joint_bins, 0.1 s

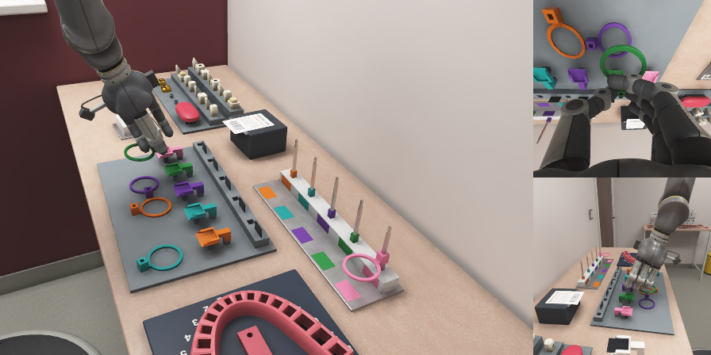R joints -44 35 0 136 10 -14 -81, 398 316 970, 29 24 -93, -54 84 5, 10, tips 0 -19 177, 30 -12 158, 0 14 177, -30 24 178. Torso joints 926. Base. Camera 722 -515 1463, -8 83 -56, 99 12 4

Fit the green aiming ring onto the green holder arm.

145 128 134 122 114 135 125 0 128 128 128 128 128 128 128 128 128 128 128 128 128 128 128 128
